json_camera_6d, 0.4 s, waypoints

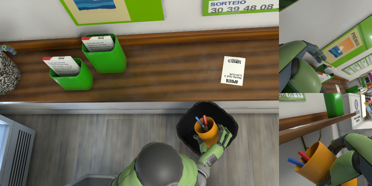R 259 151 1089, 8 -50 86, 84 -43 -33, 81, tips 16 -10 145, 23 86 144, 5 87 144. L -422 -72 894, 98 12 -13, -16 91 -38, 118, tips 15 27 141, 23 -110 144, 6 -110 144. Camera 1954, -18 -36 -92
{"right": {"position": [0.259, 0.151, 1.089], "rotation": [-0.536, -0.751, -0.385, 0.840, -0.428, -0.333], "gripper": 0.081, "thumb": [0.016, -0.010, 0.145], "index": [0.023, 0.086, 0.144], "middle": [0.005, 0.087, 0.144]}, "left": {"position": [-0.422, -0.072, 0.894], "rotation": [-0.073, -0.393, -0.917, -0.164, 0.911, -0.377], "gripper": 0.118, "thumb": [0.015, 0.027, 0.141], "index": [0.023, -0.110, 0.144], "middle": [0.006, -0.110, 0.144]}}

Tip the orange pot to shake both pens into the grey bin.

{"right": {"position": [0.306, 0.183, 1.200], "rotation": [-0.571, -0.804, -0.166, 0.762, -0.443, -0.472], "gripper": 0.066, "thumb": [0.016, 0.000, 0.147], "index": [0.022, 0.077, 0.143], "middle": [0.005, 0.080, 0.143]}, "left": {"position": [-0.422, -0.071, 0.894], "rotation": [-0.074, -0.392, -0.917, -0.165, 0.912, -0.376], "gripper": 0.118, "thumb": [0.015, 0.027, 0.141], "index": [0.023, -0.110, 0.144], "middle": [0.006, -0.110, 0.144]}}
